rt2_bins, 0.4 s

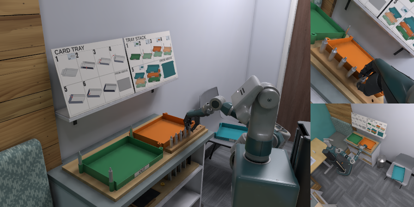R 333 -606 882, 19 -4 -98, 96 -20 20, 11, tips 15 32 124, 21 58 125, 4 58 126, -13 56 121, -27 58 110. Base. Camera 161 766 1566, 24 -90 -36, -97 -26 0

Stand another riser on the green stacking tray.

0 128 128 131 128 128 128 255 129 135 126 128 125 127 128 127 127 128 128 128 128 128 128 128 128 128
